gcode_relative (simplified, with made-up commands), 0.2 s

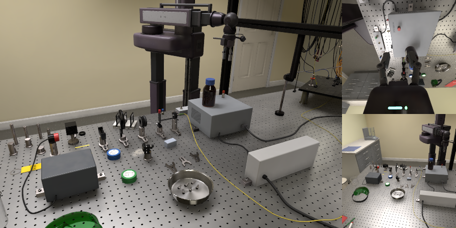R 47 560 365, 0 0 -100, 41 91 0, 40. Camera 1282 1195 630, -70 -58 -41, -64 76 1

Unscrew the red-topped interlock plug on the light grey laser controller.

G91 G1 X-0.4 Y0.4 Z-20.0
